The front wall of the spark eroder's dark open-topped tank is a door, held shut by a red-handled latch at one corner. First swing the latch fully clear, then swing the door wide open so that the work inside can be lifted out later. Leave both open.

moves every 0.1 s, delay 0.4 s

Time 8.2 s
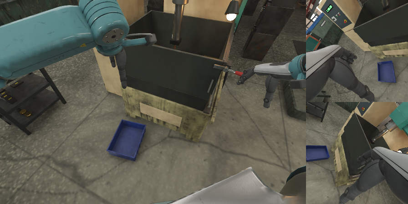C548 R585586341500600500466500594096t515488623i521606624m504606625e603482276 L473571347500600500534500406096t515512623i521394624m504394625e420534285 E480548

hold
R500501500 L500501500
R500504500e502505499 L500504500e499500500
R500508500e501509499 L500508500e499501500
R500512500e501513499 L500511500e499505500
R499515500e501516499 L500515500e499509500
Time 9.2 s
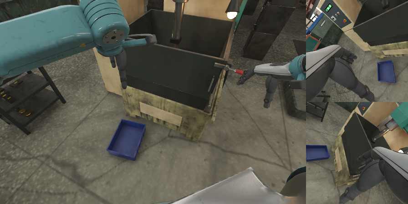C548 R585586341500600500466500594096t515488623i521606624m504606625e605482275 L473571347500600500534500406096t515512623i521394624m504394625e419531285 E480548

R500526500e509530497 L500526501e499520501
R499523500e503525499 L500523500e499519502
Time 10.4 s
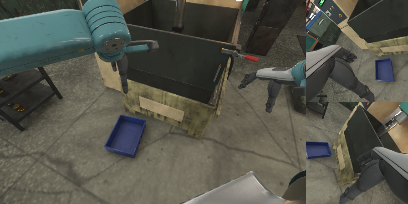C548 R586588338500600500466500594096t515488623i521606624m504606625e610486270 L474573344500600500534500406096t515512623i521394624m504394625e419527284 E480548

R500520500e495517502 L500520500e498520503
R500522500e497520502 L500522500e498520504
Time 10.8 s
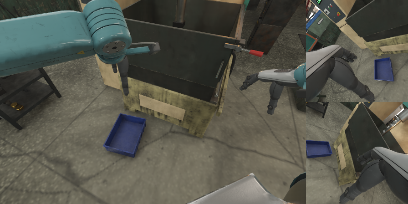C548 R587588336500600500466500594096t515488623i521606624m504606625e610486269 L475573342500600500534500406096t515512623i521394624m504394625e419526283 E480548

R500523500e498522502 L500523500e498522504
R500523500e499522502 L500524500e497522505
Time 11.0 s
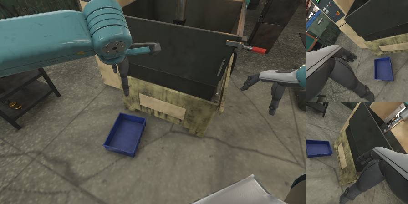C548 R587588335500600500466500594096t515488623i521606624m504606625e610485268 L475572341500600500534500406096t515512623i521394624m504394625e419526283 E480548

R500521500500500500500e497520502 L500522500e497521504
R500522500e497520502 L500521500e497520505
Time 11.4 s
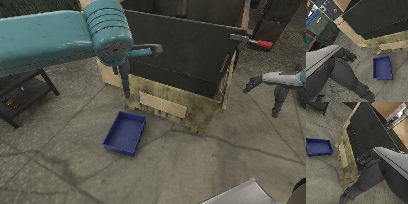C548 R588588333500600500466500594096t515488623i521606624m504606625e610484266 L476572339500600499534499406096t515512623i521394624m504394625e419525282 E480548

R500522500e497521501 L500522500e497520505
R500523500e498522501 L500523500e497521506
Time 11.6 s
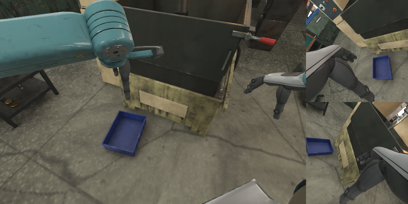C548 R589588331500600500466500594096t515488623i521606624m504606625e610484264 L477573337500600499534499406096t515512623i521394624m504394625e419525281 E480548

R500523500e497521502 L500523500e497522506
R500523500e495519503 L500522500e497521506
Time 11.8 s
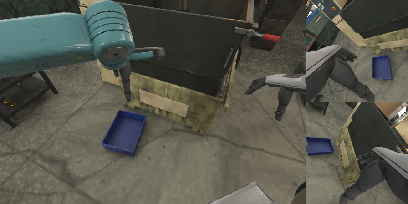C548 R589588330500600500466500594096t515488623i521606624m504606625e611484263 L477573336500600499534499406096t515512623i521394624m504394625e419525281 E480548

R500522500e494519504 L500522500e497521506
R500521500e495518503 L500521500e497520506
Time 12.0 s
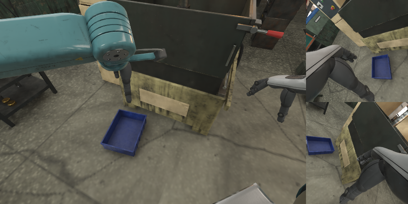C548 R590587328500600500466500594096t515488623i521606624m504606625e611484261 L478572334500600499534499406096t515512623i521394624m504394625e419524281 E480548

R500520500e495518502 L500520500e497519506
R500518500e491515503 L500517500e497517506
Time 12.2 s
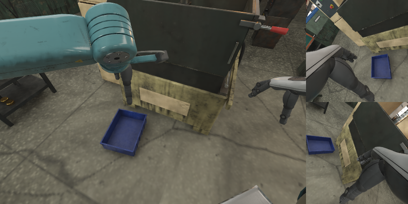C548 R590587326500600500466500594096t515488623i521606624m504606625e611483260 L478572332500600499534499406096t515512623i521394624m504394625e419524280 E480548

R500515500e486510504 L500514500e498515506
R500510499e490507502 L500510499e498510504
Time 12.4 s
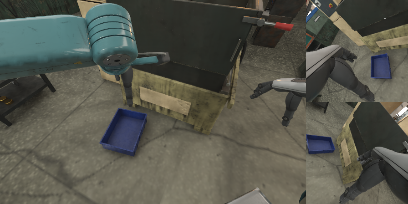C548 R591587324500600500466500594096t515488623i521606624m504606625e610483259 L479572330500600499534499406096t515512623i521394624m504394625e419523279 E480548

R500506499e497505500 L500506499501500500500
Re502503499 L501502499
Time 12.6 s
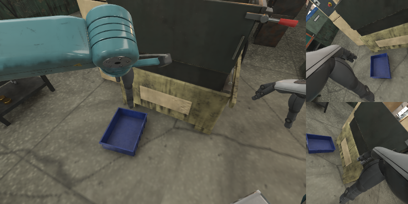C548 R592587323500600500466500594096t515488623i521606624m504606625e610482257 L480572329500600499534499406096t515512623i521394624m504394625e419523279 E480548

hold
hold
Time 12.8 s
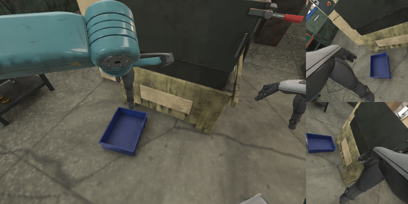C548 R592585321500600500466500594096t515488623i521606624m504606625e608480256 L480570327500600499534499406096t515512623i521394624m504394625e420522278 E480548

hold
hold
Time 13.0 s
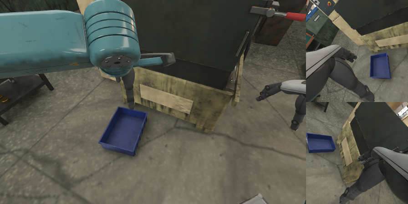C548 R593585320500600500466500594096t515488623i521606624m504606625e607480255 L481569326500600500534500406096t515512623i521394624m504394625e420522278 E480548

E500498
E498482
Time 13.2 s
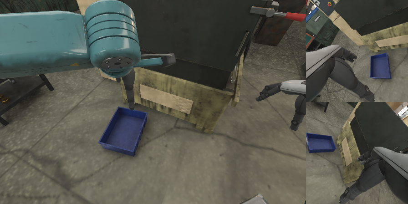C548 R593585320500600500466500594096t515488623i521606624m504606625e607480255 L481570326500600500534500406096t515512623i521394624m504394625e420522278 E480548

E496455
E493430
E493422
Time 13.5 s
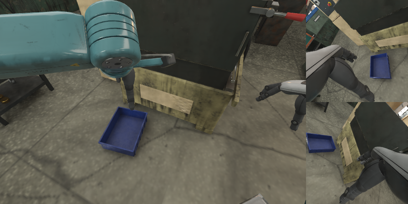C548 R593585320500600500466500594096t515488623i521606624m504606625e607480255 L481570326500600500534500406096t515512623i521394624m504394625e420522278 E480548

E494437
hold
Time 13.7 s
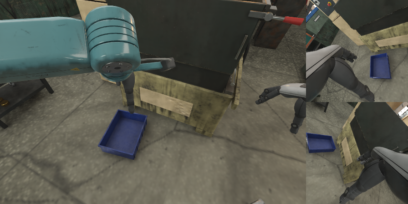C546 R592586320500600500465500594096t515488623i521606624m504606625e607481255 L480570325500600500535500406096t515512623i521394624m504394625e419523278 E480546

hold
hold
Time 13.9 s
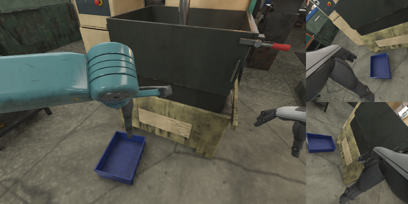C537 R591589319500600500464500593096t515488623i521606624m504606625e607484255 L479574323500600500536500407096t515512623i521394624m504394625e419526274 E479537

hold
hold
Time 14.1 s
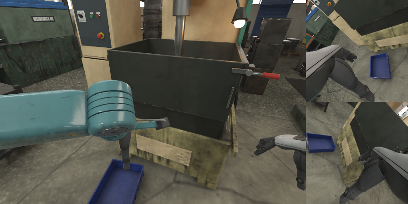C529 R590592319500600500463500593096t515488623i521606624m504606625e606487255 L478577322500600500537500407096t515512623i521394624m504394625e418529272 E478529

hold
hold
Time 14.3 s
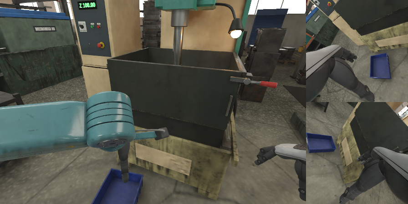C527 R589593319500600500463500593096t515488623i521606624m504606625e606488255 L477577321500600500537500407096t515512623i521394624m504394625e418530272 E478527

R504495507504502500500t500505501i500495501m500494500
R509488516507504500500t500511501i500489501m500489500
R515480527511507500500t500511501i500488501m500488500
R518475535514509500500t500513500i500488500m500488500
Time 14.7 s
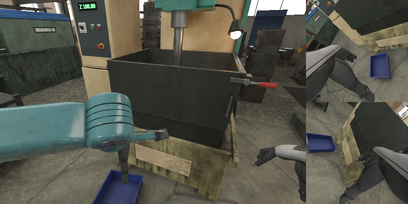C527 R589593319500600500463500593096t515488623i521606624m504606625e606488255 L477577321500600500537500407096t515512623i521394624m504394625e418530272 E478527

R520473540516509500500t500512500i500489500m500488500
R522473541517509500500t500512500i500489500m500488500
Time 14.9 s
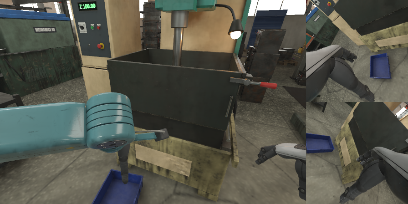C527 R590591321500600504464497593096t515491624i521602625m504603625e608489254 L477578321500600500537500407096t515512623i521394624m504394625e418530271 E478527

R522474541516509500500t500504500i500498500m500499500
R521474541516509500500t500513499i500493499m500496499
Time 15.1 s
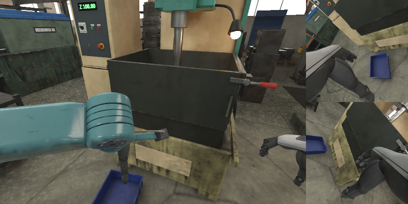C527 R594587328501599512469489595081t515499624i521594626m504595625e611491250 L477578321500600500537500407096t515512623i521394624m504394625e418530271 E478527

R521475542516510500500t500503500i500497500m500496500
R521476543516510500500t500507500i500494500m500496500
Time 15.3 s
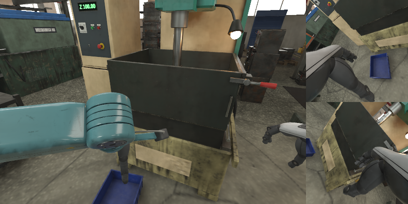C527 R598581337502597523475478594066t515506624i521587626m504588625e617499245 L477577321500600500537500407096t515512623i521394624m504394625e418530272 E478527

R521477543516509500500t501516498i500488499m500492499
R521478543516509499500t500498500i500501500m500499500
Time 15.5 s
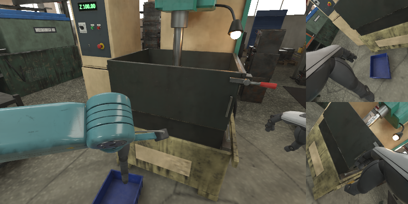C527 R603576346503594534482468593060t515510624i521584626m504585625e623508243 L477577321500600500537500407096t515512623i521394624m504394625e418530272 E478527

R521478544516509499500i500504500
R521480545516510500500
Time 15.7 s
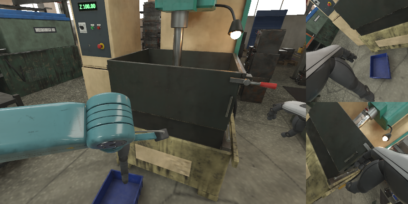C527 R607570355505590544488457590051t515515624i521580625m504582625e627517244 L477577321500600500537500407096t515512623i521394624m504394625e418530272 E478527

R521483545516510500500i500502500
R520486544517510499500
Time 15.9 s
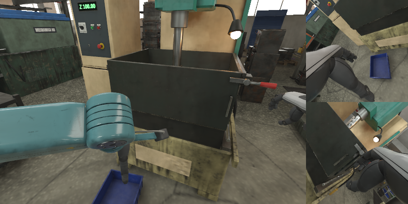C527 R612565364508584553494447585038t516523624i521574625m504579625e630526248 L477578321500600500537500407096t515512623i521394624m504394625e418530272 E478527

R520489543517510499500
R518493541517510500500
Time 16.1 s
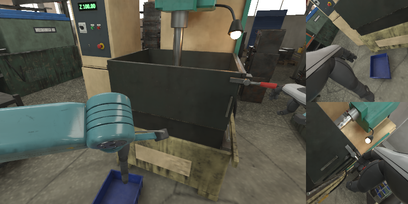C527 R616561374512578561499438579048t515516624i521579625m504580625e631532254 L477577321500600500537500407096t515512623i521394624m504394625e418530272 E478527

R516498538517510500500
R513502534517509499500
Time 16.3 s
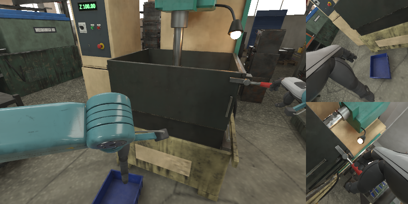C527 R621557383517571569505430571051t515514624i521580625m504580625e630538261 L477578321500600500537500407096t515512623i521394624m504394625e418530272 E478527

R510505526514508499500
R506506517510506500500
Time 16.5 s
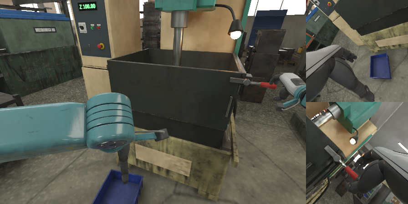C527 R626554392522562575510422562052t515514624i521580625m504580625e629542268 L477578321500600500537500407096t515512623i521394624m504394625e418530272 E478527

R503504508505503500500
hold
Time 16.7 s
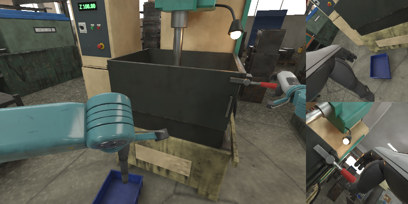C527 R629553400528553580514415551052t515514624i521580625m504580625e626544276 L477578321500600500537500407096t515512623i521394624m504394625e418530272 E478527

R500501500
hold
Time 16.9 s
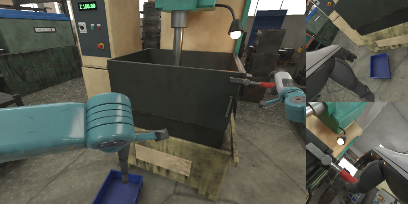C527 R631554405532545583516411542052t515514624i521580625m504580625e623545282 L477578321500600500537500407096t515512623i521394624m504394625e418530271 E478527

hold
R505506510t500506500i500495500m500495500
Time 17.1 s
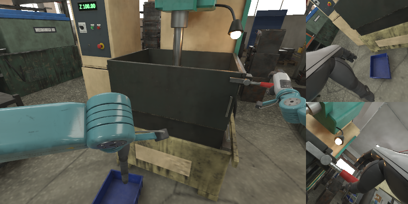C527 R632555407533543584517410539052t515514624i521580625m504580625e621546285 L477578321500600500537500407096t515512623i521394624m504394625e418530271 E478527

R509511519t500512500i500489500m500489500
R508512519t500512500i500488500m500488500
R506508513t500511500i500488500m500488500
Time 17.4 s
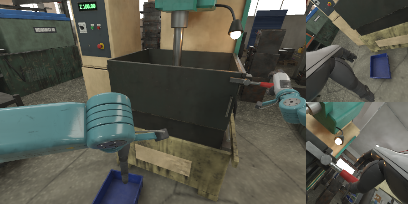C527 R631555407533543584517410539052t515514624i521580625m504580625e621546286 L477578321500600500537500407096t515512623i521394624m504394625e418530272 E478527

R504503506501500500500t500510500i500489500m500488500
R501501503500500499500t500509500i500495500m500495500
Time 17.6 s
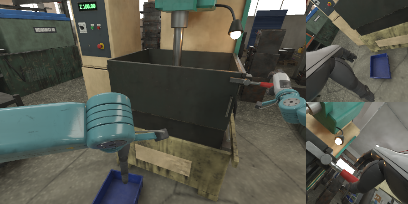C527 R632555408533543584517410539050t515514624i521579625m504579625e621546287 L477577321500600500537500407096t515512623i521394624m504394625e418530272 E478527

R500498501499500496500t500503500i500501500m500498500
R499494501497500492500t500499499i500497499m500498499
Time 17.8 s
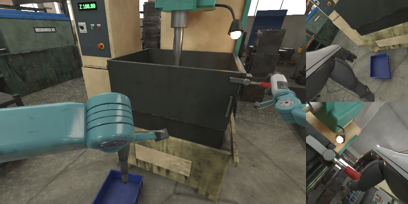C527 R634558412533543584517410540033t515523624i521571625m504571625e618547291 L477578321500600500537500407096t515512623i521394624m504394625e418530271 E478527

R498489501495500487500t501509497i500490497m500495498
R497485501493500484500t502521493i499484495m500492497
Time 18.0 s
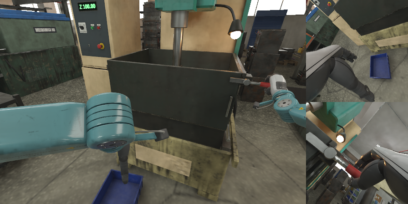C527 R635559414533542584517409539022t515528624i521565626m504565625e616548293 L477578321500600500537500407096t515512623i521394624m504394625e418530272 E478527

R496483500493500482500t503531488i499482493m500491496
R495483500493500481500t503528490i499486495m500495498
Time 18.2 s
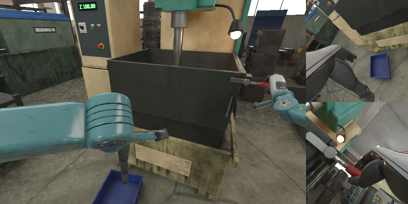C527 R635559414534542584514409540018t515531625i521564626m504563626e616548293 L477578321500600500537500407096t515512623i521394624m504394625e418530272 E478527

R493484501492500481500t503529489i499484494m501494498
R492483502492500482500
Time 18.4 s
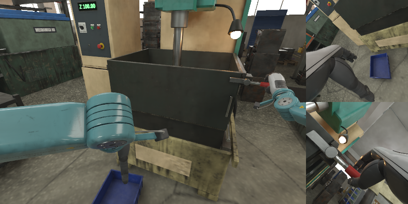C527 R635557414538542582506410543020t515527625i521561625m504561625e616547293 L477578321500600500537500407096t515512623i521394624m504394625e418530271 E478527

R491483502493500482500t502527490i499485494m501495498
R490485502493500481500t502525491i499487495
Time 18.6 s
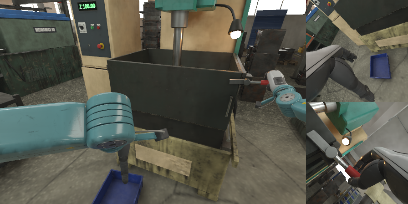C527 R634554415543541580495412548015t515528625i521559624m504558624e616546292 L477578321500600500537500407096t515512623i521394624m504394625e418530271 E478527

R489487503492500481500t502523492i499488495m500496498
R488487503492499482500t502522493i500489496
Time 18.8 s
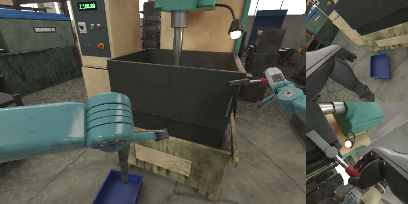C527 R633551415549540578484417553015t515529624i521560625m504558624e617546292 L477578321500600500537500407096t515512623i521394624m504394625e418530271 E478527

R487488503492499482500t502521493i500490496m499497498
R486489504493500481500t502520494
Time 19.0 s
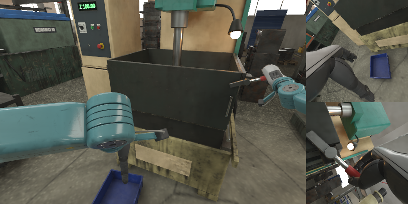C527 R632548416554537575473423557015t515529624i521559625m505558624e616545293 L477578321500600500537500407096t515512623i521394624m504394625e418530271 E478527

R485490504493500481500i499490497m500497499
R485491505492500481500
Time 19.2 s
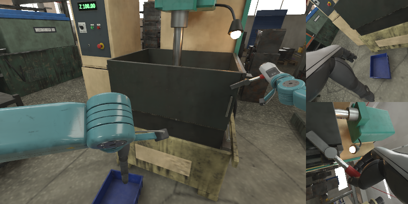C527 R631546416559534573463430562015t515529624i520559625m505558624e616544293 L477578321500600500537500407096t515512623i521394624m504394625e418530271 E478527

R484492505492499481500t501521493i499489496e494488507
R483493505492499481500m500496498
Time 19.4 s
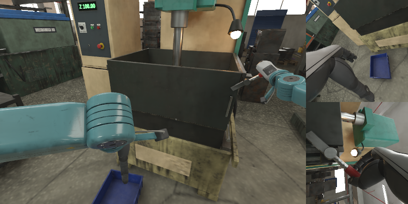C527 R629543417563530572455439565015t515529625i521559625m505558624e615542294 L477578321500600500537500407096t515512623i521394624m504394625e418530271 E478527

R483494505492500482500
R483496505492500482500
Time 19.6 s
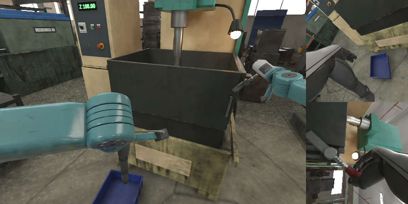C527 R627541418567525570447449568015t516529625i521560625m504559624e614541295 L477578321500600500537500407096t515512623i521394624m504394625e418530271 E478527

R482497506492500481500
R482498506492500481500
